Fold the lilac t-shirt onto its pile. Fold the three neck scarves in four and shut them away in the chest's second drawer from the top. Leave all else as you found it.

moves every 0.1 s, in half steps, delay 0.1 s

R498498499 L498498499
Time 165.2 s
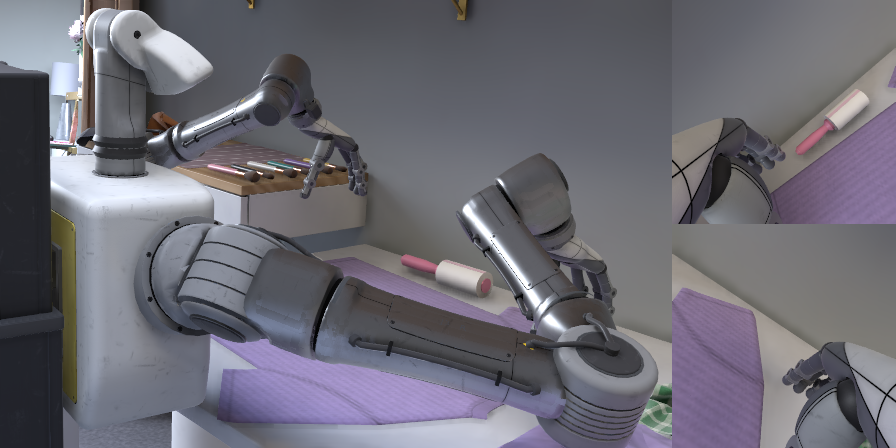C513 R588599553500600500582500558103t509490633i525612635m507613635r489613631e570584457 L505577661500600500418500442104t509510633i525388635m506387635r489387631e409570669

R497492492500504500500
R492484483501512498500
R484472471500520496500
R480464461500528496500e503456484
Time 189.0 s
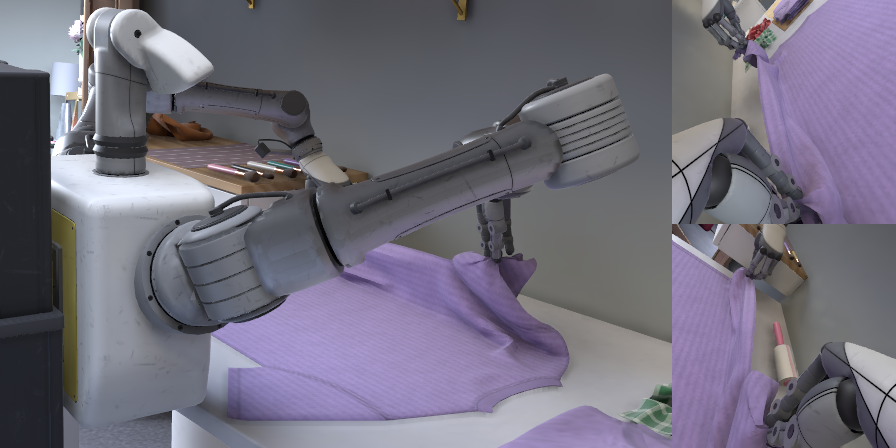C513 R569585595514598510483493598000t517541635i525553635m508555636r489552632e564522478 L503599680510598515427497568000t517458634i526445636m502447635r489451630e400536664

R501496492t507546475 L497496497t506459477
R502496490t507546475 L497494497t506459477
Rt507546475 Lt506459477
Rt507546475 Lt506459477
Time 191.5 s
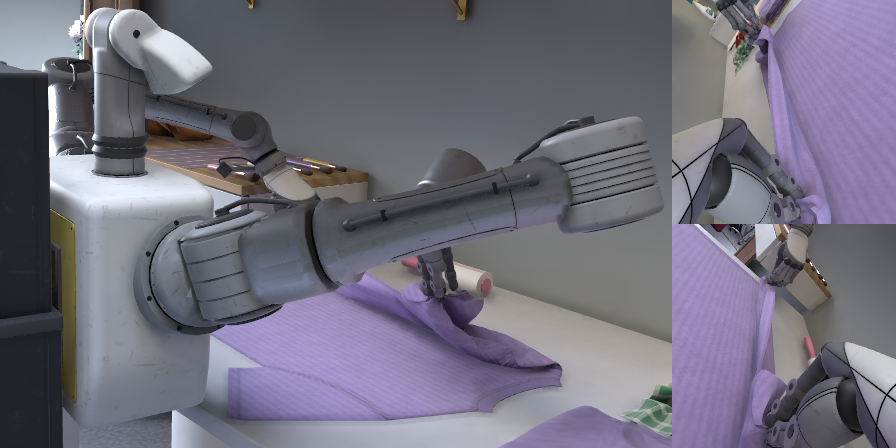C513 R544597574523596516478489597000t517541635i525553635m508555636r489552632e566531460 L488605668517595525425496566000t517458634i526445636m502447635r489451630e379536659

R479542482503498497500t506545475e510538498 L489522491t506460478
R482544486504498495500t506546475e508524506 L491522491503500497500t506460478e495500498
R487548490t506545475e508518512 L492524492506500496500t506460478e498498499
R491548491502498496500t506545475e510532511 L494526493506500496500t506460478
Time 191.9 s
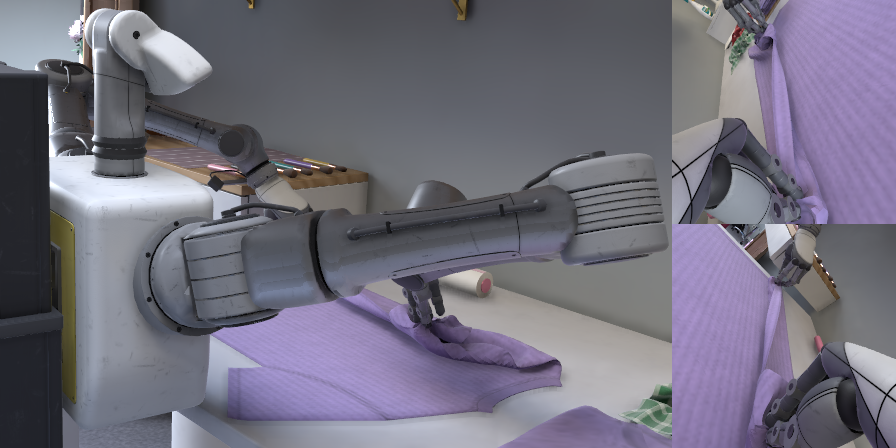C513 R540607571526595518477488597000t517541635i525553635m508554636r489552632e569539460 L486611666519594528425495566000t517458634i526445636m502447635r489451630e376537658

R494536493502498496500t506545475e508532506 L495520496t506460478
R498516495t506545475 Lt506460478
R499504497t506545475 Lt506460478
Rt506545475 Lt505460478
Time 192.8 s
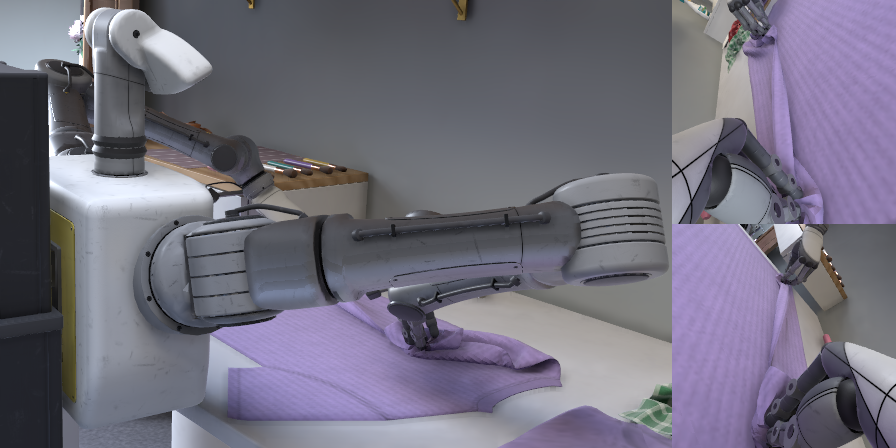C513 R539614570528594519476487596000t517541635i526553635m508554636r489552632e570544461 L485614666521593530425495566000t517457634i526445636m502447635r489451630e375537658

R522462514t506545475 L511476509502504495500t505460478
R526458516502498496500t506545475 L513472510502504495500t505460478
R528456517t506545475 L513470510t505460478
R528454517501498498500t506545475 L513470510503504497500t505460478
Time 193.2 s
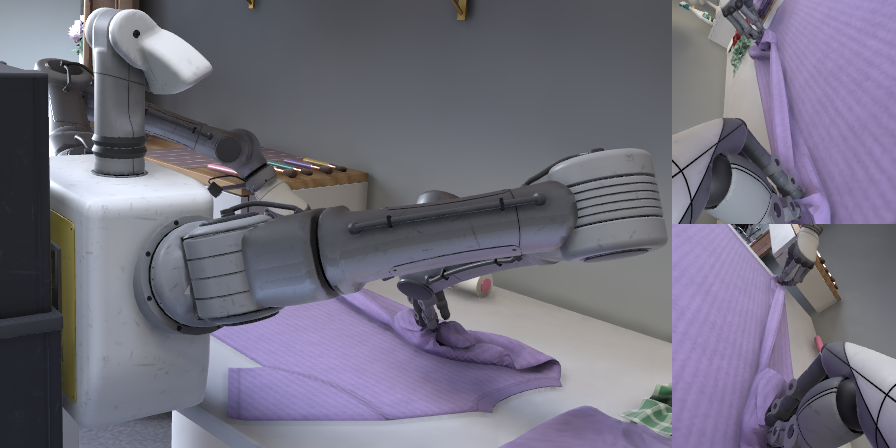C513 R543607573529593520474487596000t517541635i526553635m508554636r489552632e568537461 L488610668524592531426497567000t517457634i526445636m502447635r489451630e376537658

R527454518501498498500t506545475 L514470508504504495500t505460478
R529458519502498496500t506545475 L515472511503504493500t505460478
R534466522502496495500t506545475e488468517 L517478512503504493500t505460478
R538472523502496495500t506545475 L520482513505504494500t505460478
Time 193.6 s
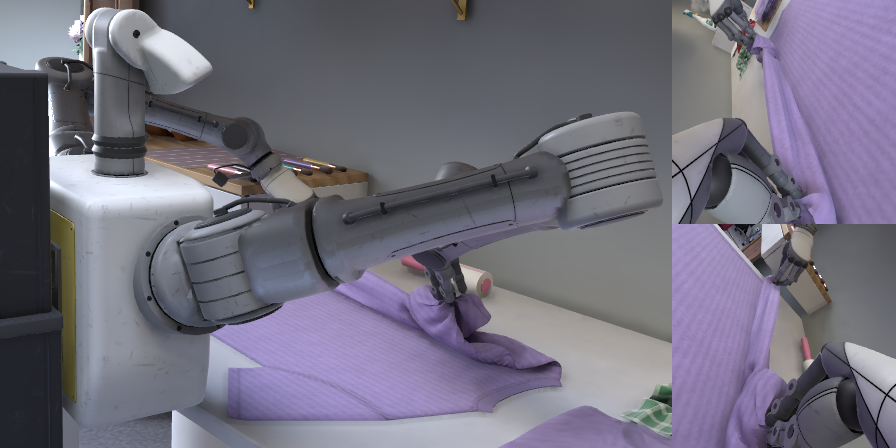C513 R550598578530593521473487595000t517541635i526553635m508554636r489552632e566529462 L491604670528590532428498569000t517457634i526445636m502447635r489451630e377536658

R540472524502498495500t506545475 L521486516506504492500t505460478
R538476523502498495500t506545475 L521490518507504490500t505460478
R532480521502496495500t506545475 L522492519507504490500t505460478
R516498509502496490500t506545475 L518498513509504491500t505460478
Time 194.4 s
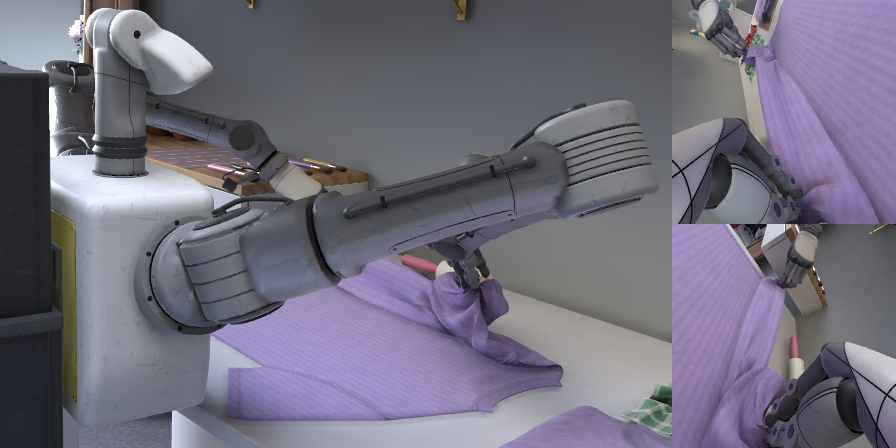C513 R558596584539588527465487593000t517541635i526553635m508554636r489552632e566529464 L499602676543581539432501573000t517457634i526445636m502447635r489451630e378538659

R470544478502492490500t506545475 L483526488510504487500t505460478
R470544478501494492500t506545475 L483528488509504489500t505460478
R470542478501494494500t506545475 L483528488510504493500t505460478
R473538482500494496500t506545475 L486524487508504497500t505460478
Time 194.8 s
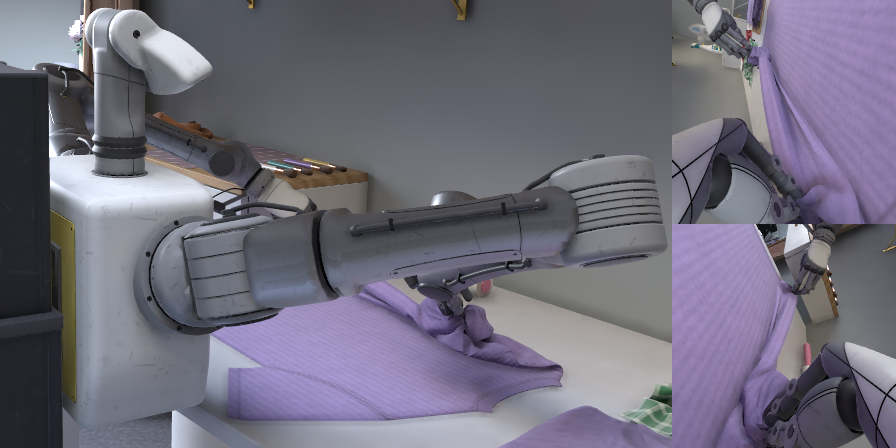C513 R552605579546583531459489591000t517541635i526553635m508554636r489552632e570541462 L496608674552573543435502576000t517457634i526444636m502447635r489451630e373540658

R481530485500494496500t506545475e504522502 L489518491t505460478
R488518488t506545475 L494512495503502499500t505460478
Rt506545475 Lt505460478
R499500497t506545475 Lt505460478
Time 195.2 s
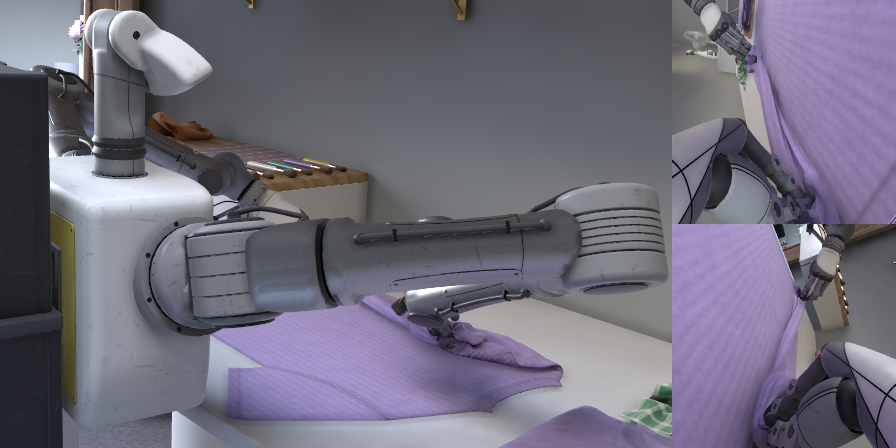C513 R548612576547582533456490589000t517541635i526553635m508554636r489552632e571547461 L493613673555571545436500577000t517457634i526444636m502447635r489451630e372541658

Rt506545475 Lt505460478
Rt506545475 Lt505460478
Rt506545475 Lt505460478
R497500497t506545475 L497498497t505460478
R494500493498498499500t506545475 L492498494t505460478
R488500488497498501500t506545475 L486500492498500499500t505460478
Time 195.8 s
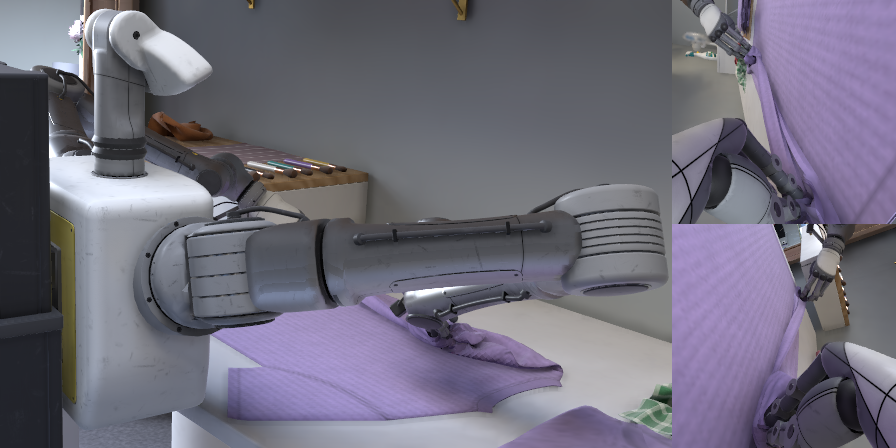C513 R547612576547582533455490589000t517541635i526553635m508554636r489552632e571547461 L493613672555571545437500577000t517457634i526444636m502447635r489451630e372541657

R482500486497498503500t506545475 L481500489t505460478
R481500485497498503500t506545475 L480500487499502497500t505460478
R479500484497498503500t506545475 L478500486t505460478
R481500485495498502500t506545475 L479500488t505460478
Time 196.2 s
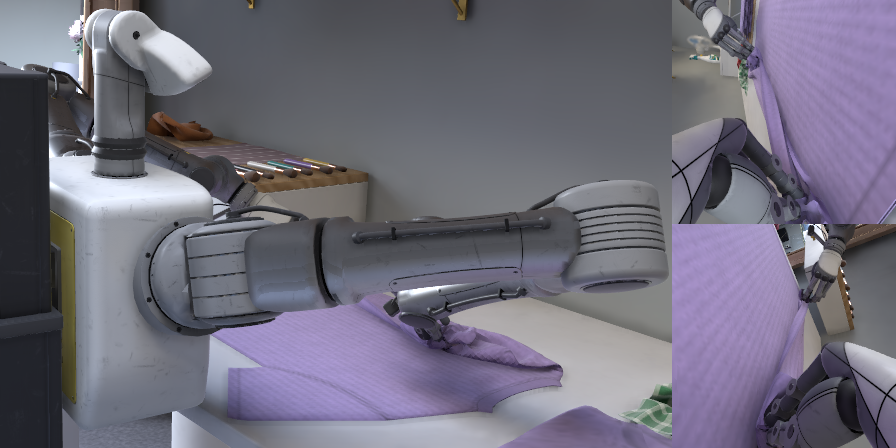C513 R544613573545584531454491588000t517541635i526553635m508554636r489552632e570546461 L489613670556570544437502578000t517457634i526444636m502447635r489451630e368540656

R484500486t506545475 L484500491t505460478
R489500491t506545475 L490500493t505460478
Rt506545475 L495500496497500501500t505460478m503512494
R499498497500498500500t506545475 Lt505460478
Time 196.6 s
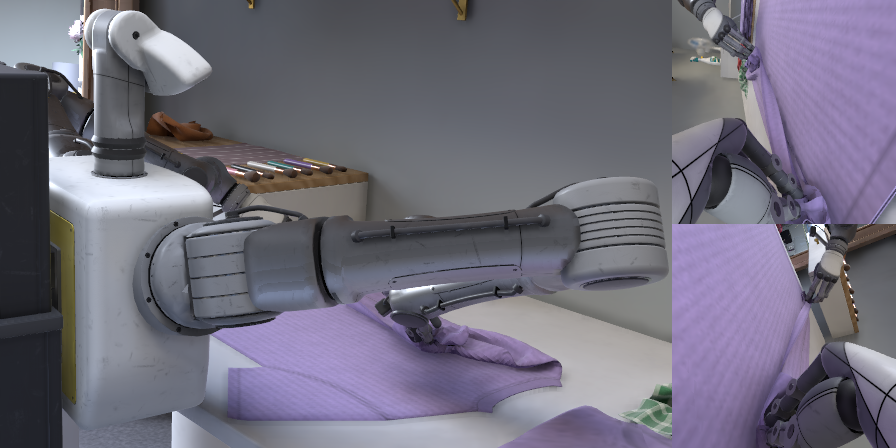C513 R541613571544585530454493588000t517541635i526553635m508554636r489552632e570545460 L486613669556570543437502578000t517457634i527444636m503447635r489451630e365540654

Rt506545475 Lt505460478m501514493
Rt506545475 Lt505460477i491527486m498516491
Rt506544476i493477488m497486492 Lt505461479i491526487
Rt503528487i497490495m498497496r500509501 L498498499t502476489i495513494m499504496r499491501
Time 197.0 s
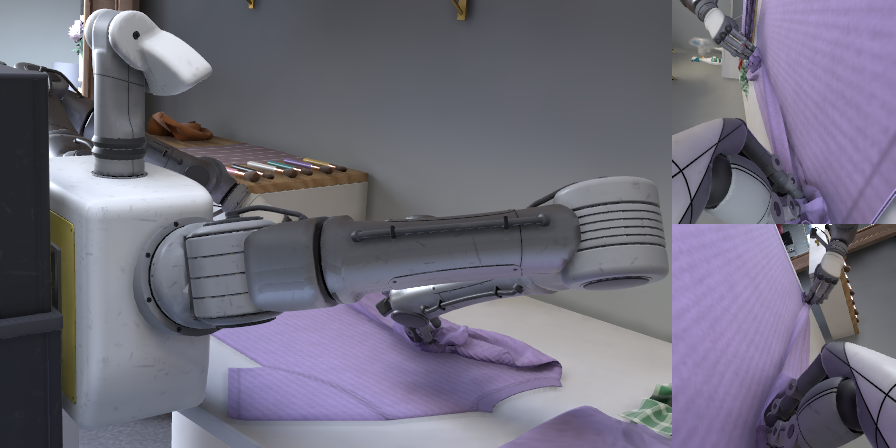C513 R541613571544585530453493588000t517541635i526553635m508554636r489552632e570545460 L486613669556571543437503578000t517456634i527444636m507445637r489449632e365540654

Rt499499497i500515501m499516499r500523502 Lt498505498i499490499m501483500r499477502
Rt496478499i501523500m500527500r500526501 Lt496524500i498475499m500471501r500474501
Rt495470501i498525499m499525501r500523499 Lt495529501i499478499m500476499r500478499
Rt496478501i498519499m499515500r500511498 L499498497i498482499m499485498
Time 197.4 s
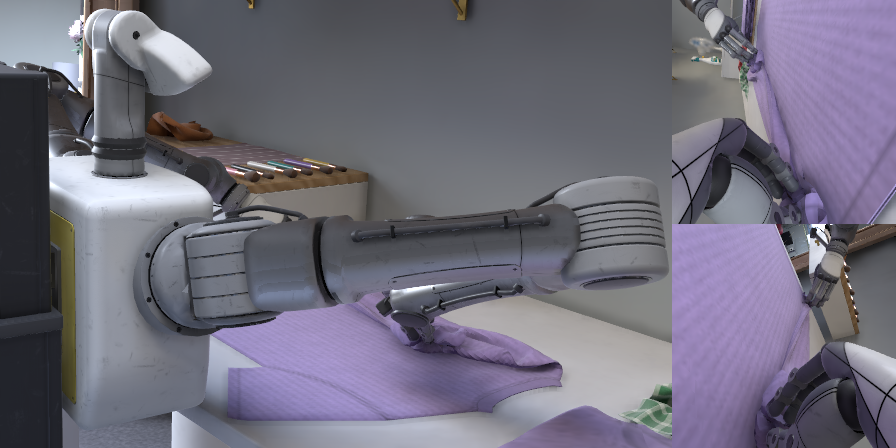C513 R541613571544585530453493588025t515531634i526571636m507574636r489576633e570545460 L486614669556571543437503578028t515469634i526427636m507423637r488424633e365540654

Rt499493500i499508500m500505500 Lt499507500i499494499m500497498
Li500499500
Rt500501500 Lt500499500m500501500
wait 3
R499500497
hold
L499498497
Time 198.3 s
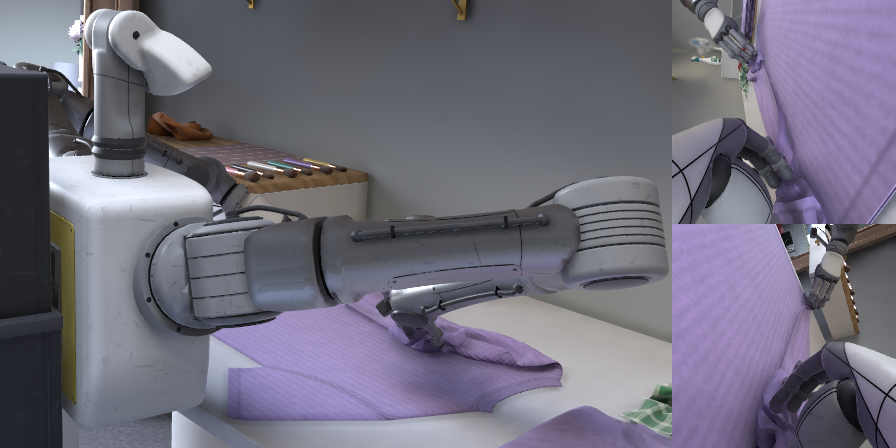C513 R541613571544585530453493588048t513518634i525583636m507583636r489583631e570545460 L486614669556571543437503578049t513482634i525417635m506417635r488416632e365540654

hold
R499498497
hold
L499498497
hold
L497498497
R497498497
hold
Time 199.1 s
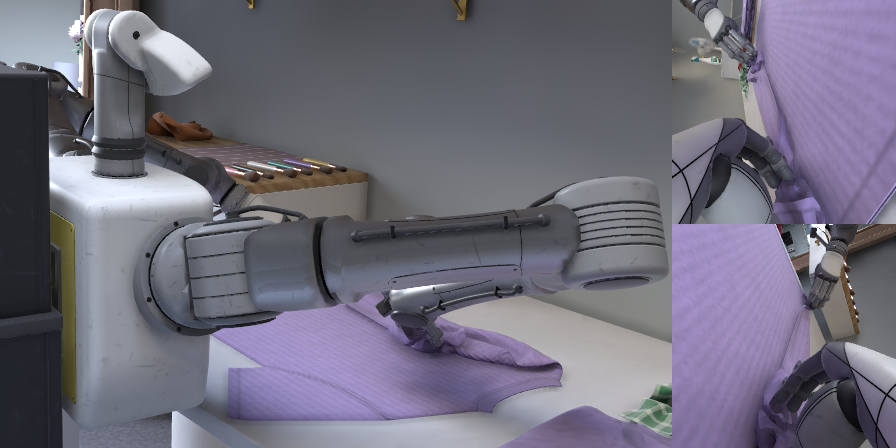C513 R540613571544585530453493588048t513518634i525583636m507583636r489583631e570545460 L486614668556571543437503578049t513482634i525417635m506417635r488416632e365540654

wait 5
R500500500
L501498498
hold
hold
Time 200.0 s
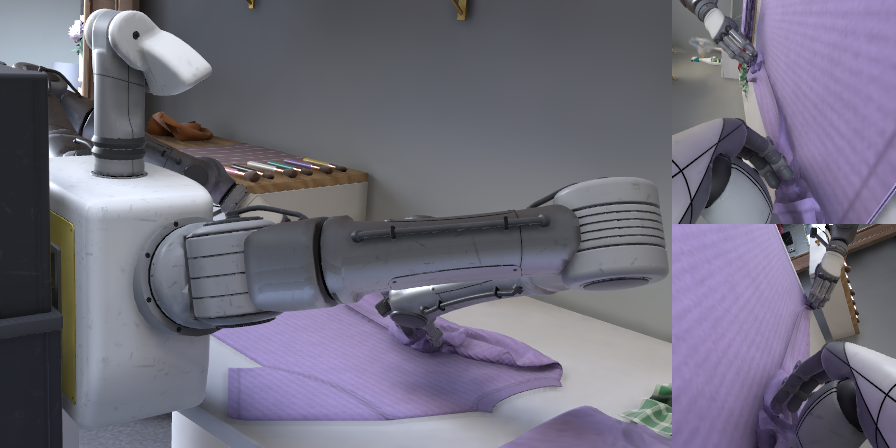C513 R540613571544585530453493588048t513518634i525583636m507583636r489583631e570545460 L486614668556571543437503578049t513482634i525417635m506417635r488416632e365540654

R497500497499500502500 L497498497
R492498492498500504500e496478505 L492496492
R488496488495500506500e491454509 L486496487498500504500
R481494483493500510500e483428514 L477496483498500505500
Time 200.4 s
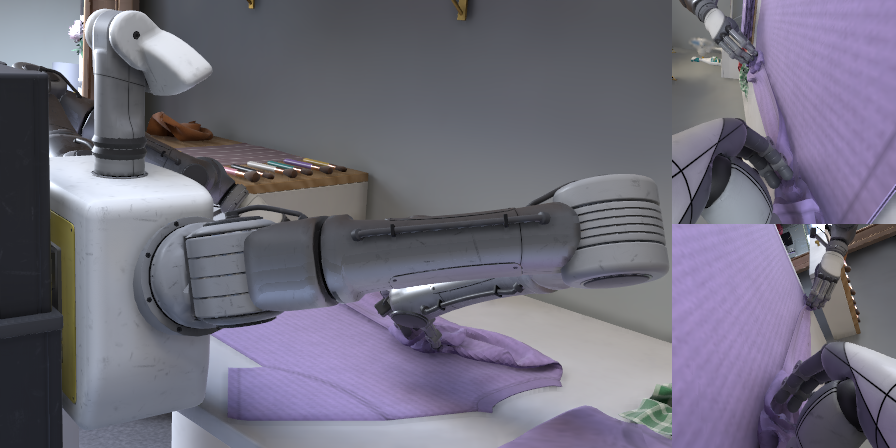C513 R540613571543585530453493588048t513518634i525583636m507583636r489583631e570543460 L485614668556571543437503578049t513482634i525417635m506417635r488416632e364539653

R479492478492500514500e474412515 L472494479495500506500
R485482480492502514500e472418509 L470490478494500508500
R493472486492504512500e472432505 L474486480494498508500
R498466490493506510500e472440499 L481476483491494509500
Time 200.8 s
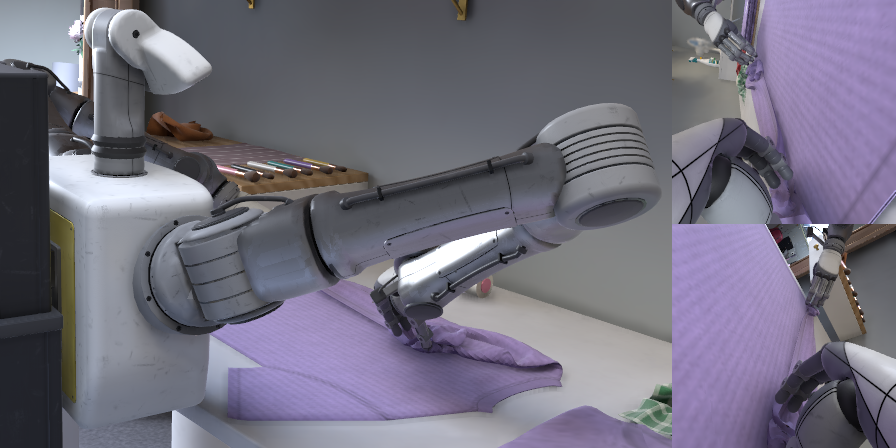C513 R536612567535590525454493589048t513518634i525583636m507583636r489583631e565527462 L479613664552575540437502578049t513482634i525417635m506417635r488416632e360538650

R501462494496506509500e471446496 L489466486489492510500
R501460494497506507500 L490460489489492510500
R501462492497506507500 L491460490489492510500
R501462494496506509500 L491460491489492510500
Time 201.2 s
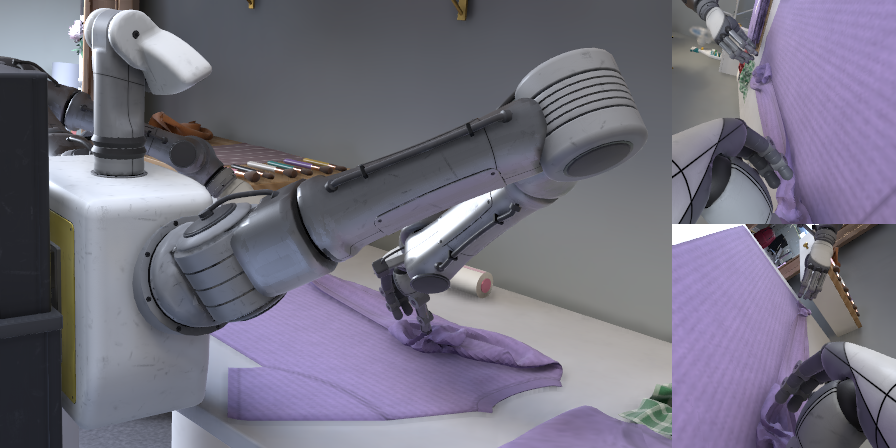C513 R536604565530593520458493591048t513518634i525583636m507583636r489583631e559515461 L476607661545581537433503574049t513482634i525417635m506417635r488416632e357537647

R502462495496506509500 L491460491490490509500
R502462495497506507500 L491462490490490509500
R501462494497506507500 L491462490489492510500
R501470494498504505500 L492468492491494509500
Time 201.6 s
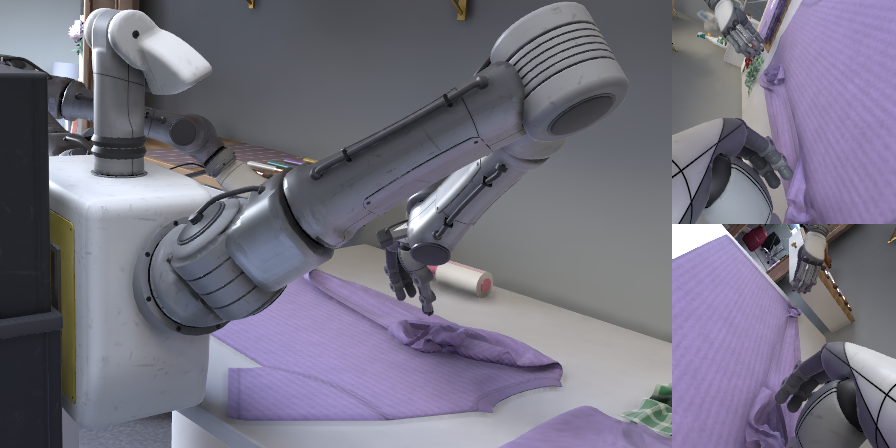C513 R536596564524596517463493593048t513518634i525583636m507583636r489583631e552505459 L473599659536587533428504569049t513482634i525417635m506417635r488416632e355536646

R502478496498504504500 L494478493494496504500
R502488496 L498488495497498503500
hold
hold
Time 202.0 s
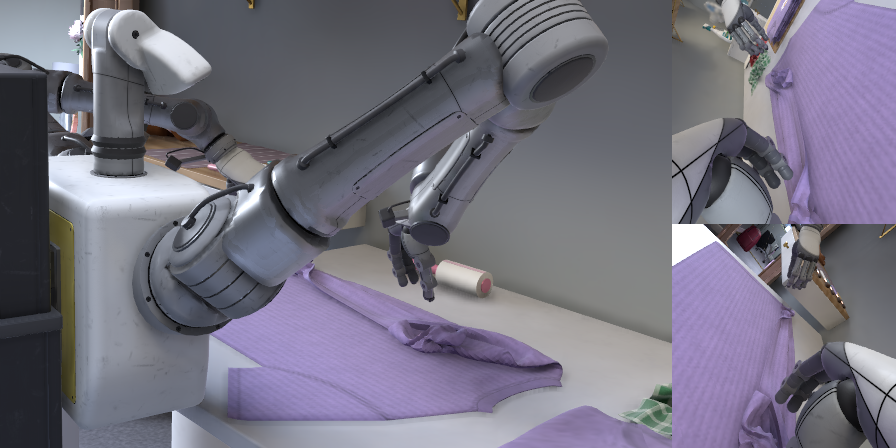C513 R536591563521597515466493594048t513518634i525583636m507583636r489583631e546499458 L472594658531590529425504566049t513482634i525417635m506417635r488416632e355535645

hold
B495503500
B485509500
B474515500
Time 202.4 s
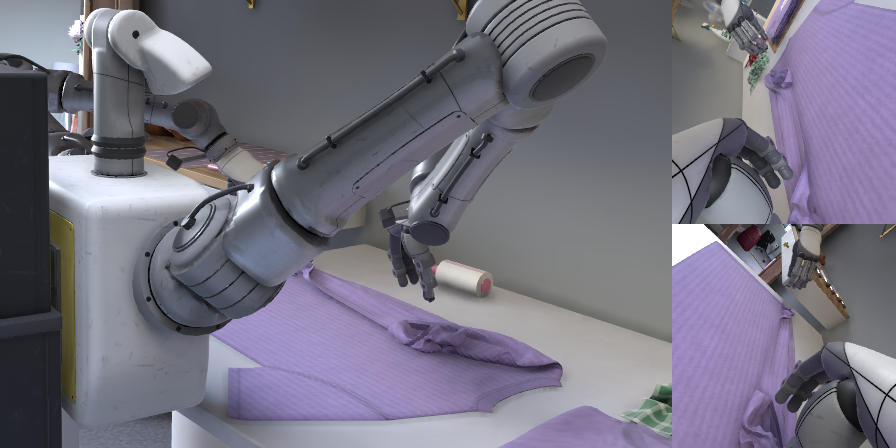C513 R536592563521597515466493594048t513518634i525583636m507583636r489583631e545499458 L472594658530591529425504566049t513482634i525417635m506417635r488416632e354535645

B465520500
B458524500
B452527500
B447530499
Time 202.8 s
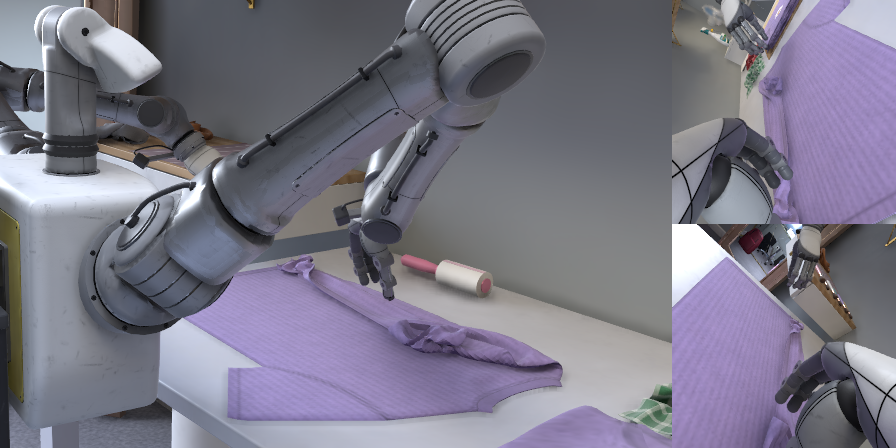C513 R518591561522597515466493594048t513518634i525583636m507583636r489583631e529498456 L454594656531591529425504566049t513482634i525417635m506417635r488416632e337535644

B444531499
B444531500
B447530500
B448529497
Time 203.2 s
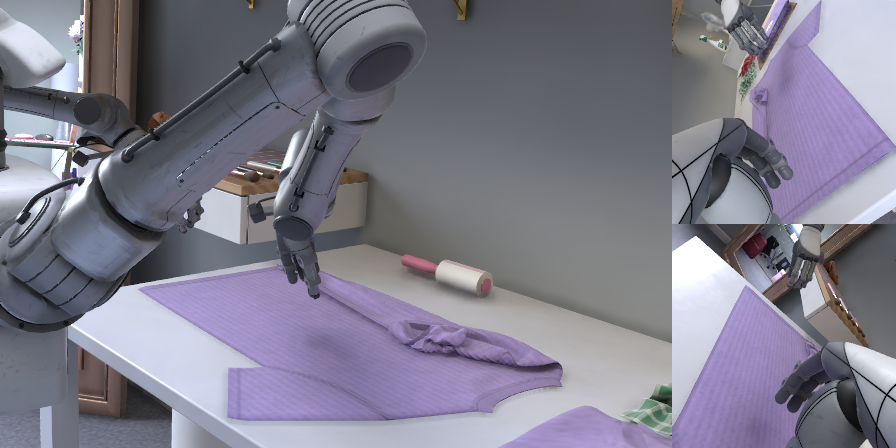C513 R491591560522596515465493594048t513518634i525583636m507583636r489583631e502499454 L427594654531590529425504566049t513482634i525417635m506417635r488416632e310535641

B453524497
B459516502
L470490489502498496500 B471511505
B484510502
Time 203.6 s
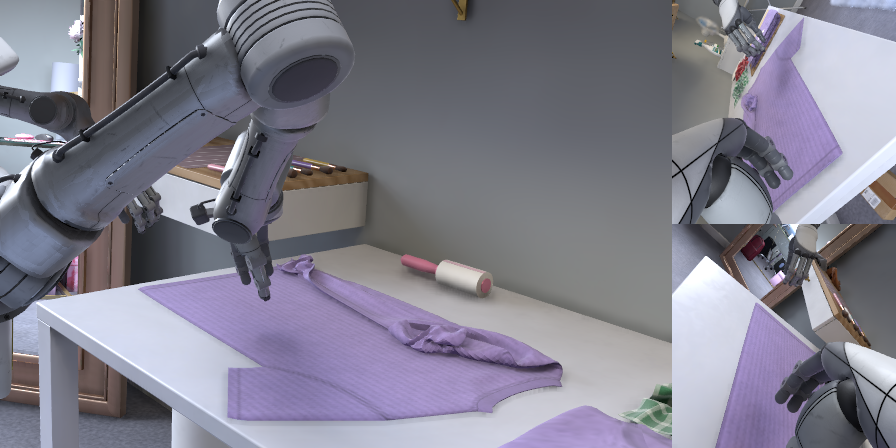C513 R475591556521596516468491594048t513518634i525583636m507583636r489583631e478500444 L409593649530591530426502567049t513482634i525417635m506417635r488416632e284535635

hold
hold
hold
hold
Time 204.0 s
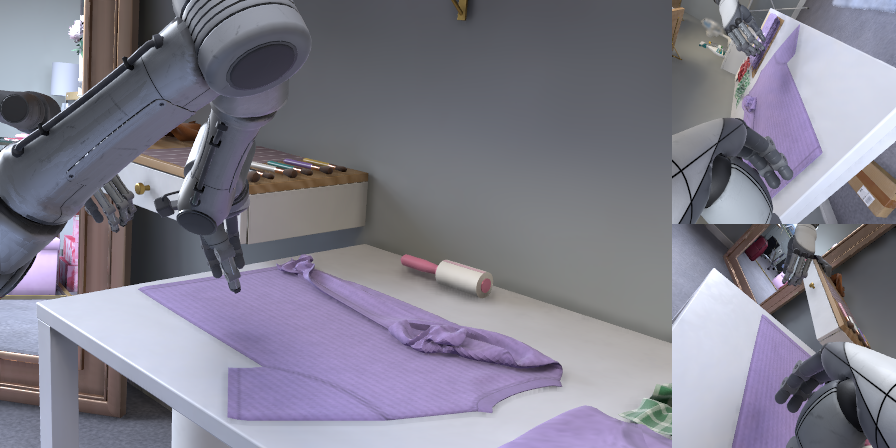C513 R467590558523596515467493594048t513518634i525583636m507583636r489583631e473499446 L401595651531591529425504566049t513482634i525417635m506417635r488416632e277535634

L488496497
hold
R473512488
hold
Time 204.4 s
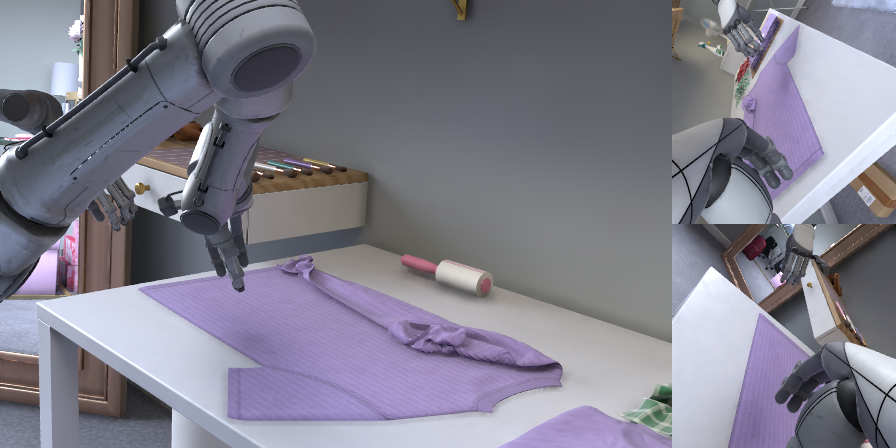C513 R468589558523596516467492594048t513518634i525583636m507583636r489583631e473499446 L400594651531590529425504566049t513482634i525417635m506417635r488416632e277535633

hold
hold
R510502498502506501500 L512502497497494501500
R526502501503514503500 L529500500494486499500
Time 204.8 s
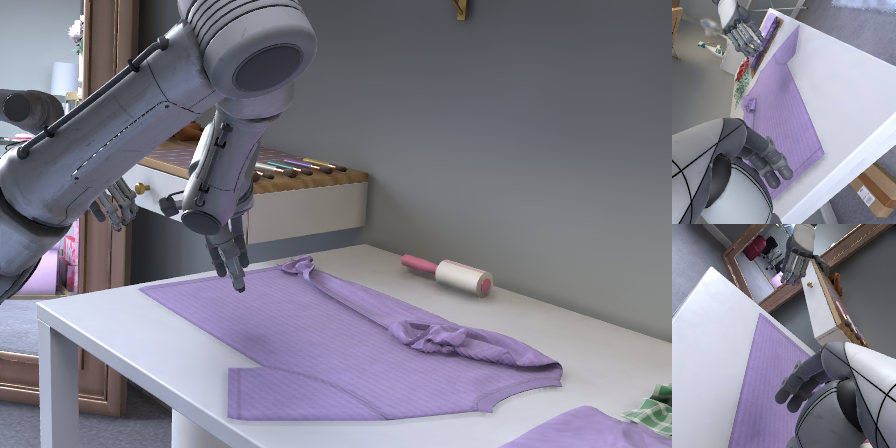C513 R468590558523596516467492594048t513518634i525583636m507583636r489583631e473498446 L401594651531591529425504566049t513482634i525417635m506417635r488416632e277535633

R547502503502522505500 L547498503491478500500
R560498507501528507500 L557496505489472500500
R564498509503530508500 L561496505487470499500
R563500506504530506500 L562494503486470498500
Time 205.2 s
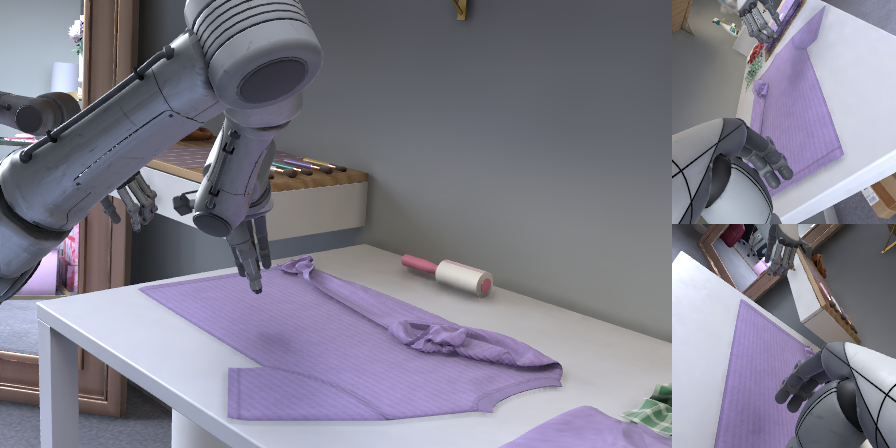C513 R477590559521597513482490598048t513518634i525583636m507583636r489583631e474501445 L411594652525593527416507553049t513482634i525417635m506417635r488416632e285535640

R562500503504530506500e535528540 L562494503487470499500
R561500505504530506500e541536540 L561494505487470499500
R561500505503530508500e542540543 L563496506487470499500
R559502504501530507500e538532548 L563496506487470499500
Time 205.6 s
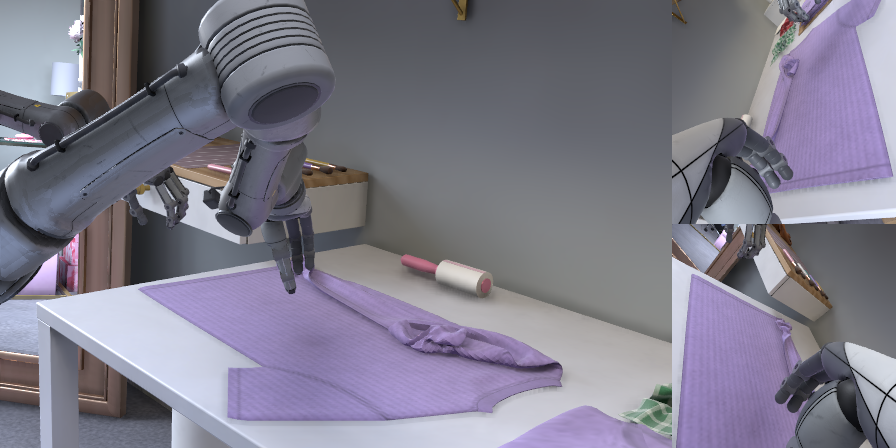C513 R491589561518598511505488599048t513518634i525583636m507583636r489583631e478506444 L424593653519596522406512531049t513482634i525417635m506417635r488416632e298536648

R559502504502530505500e530520555 L563496506487470499500
R558500506504530506500e525510562 L561496505487470499500
R558500506504528506500 L562496503487470499500
R559500504504530506500 L563494506487470499500
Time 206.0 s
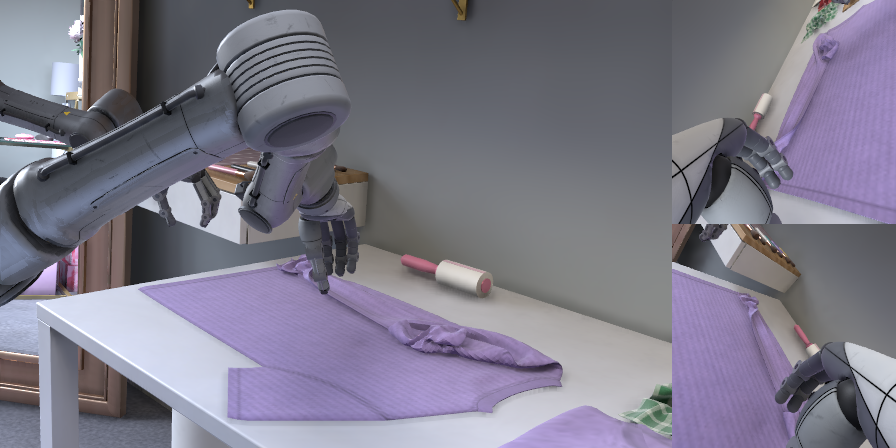C513 R504589563515599509528487595048t513518634i525583636m507583636r489583631e482510445 L438593655514598515401513508049t513482634i525417635m506417635r488416632e312538654

R561504505502530505500 L562496508487468499500
R561508510502530505500 L564500509490468498500e622520521
R564514518505530502500 L568508519493470497500
R566522523506530501500 L573516528497470497500
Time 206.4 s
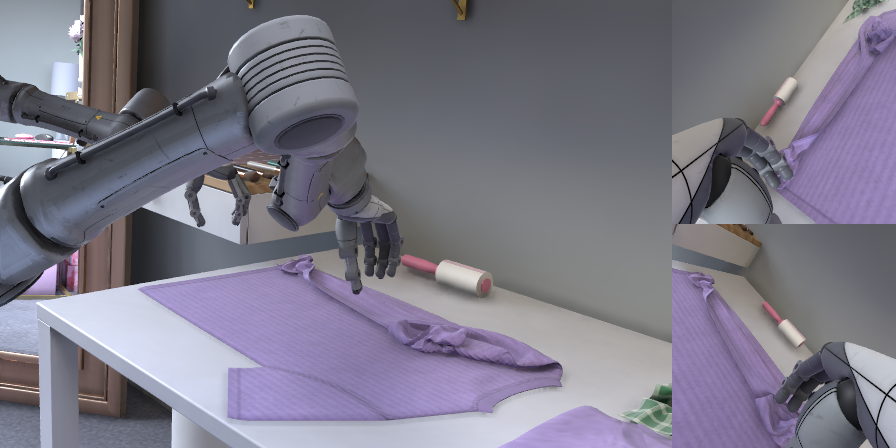C513 R518590565511599508550487586048t513518634i525583636m507583636r489583631e484511450 L453592656511599508402513483049t513482634i525417635m506417635r488416632e327540658

R568528524504530500500e537538600 L576520531498468495500
R568528524504530500500e533538602 L575520533499468493500
R567526526505530498500e533544602 L574518535501468494500
R564524524505528498500e531548603 L571518532501470494500
